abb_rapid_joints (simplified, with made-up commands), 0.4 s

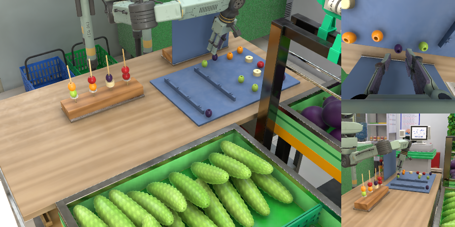R joints 0 109 -87 102 -55 93 76, 462 360 74, -26 -13 -96, 45 -90 0, 37. Torso joints 589. Base. Camera 1928 -241 934, -76 21 -61, 27 96 -1
MoveAbsJ [0.4,108.8,-87.1,101.9,-54.8,93.3,75.7], v10, fine, tool0;
g_MoveTo 36.6;
Set_torso [589.1];
Set_base [0.0,0.0,0.0];

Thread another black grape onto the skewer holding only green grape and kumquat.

MoveAbsJ [0.2,106.7,-89.9,103.7,-57.5,90.5,76.1], v100, fine, tool0;
Set_base [-0.2,0.0,0.0];
